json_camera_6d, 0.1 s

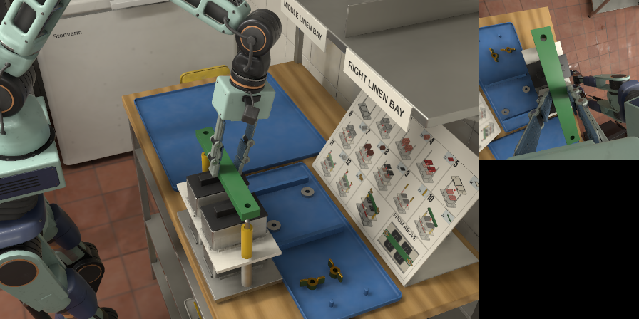R -25 9 1131, -20 80 57, -91 6 -41, 38. Base. Camera 970, 0 -77 -64
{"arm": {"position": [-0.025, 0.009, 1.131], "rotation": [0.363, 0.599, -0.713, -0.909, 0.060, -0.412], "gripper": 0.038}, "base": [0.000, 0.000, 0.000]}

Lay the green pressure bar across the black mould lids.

{"arm": {"position": [-0.025, 0.013, 1.134], "rotation": [0.363, 0.599, -0.713, -0.909, 0.060, -0.412], "gripper": 0.028}, "base": [0.000, 0.000, 0.000]}
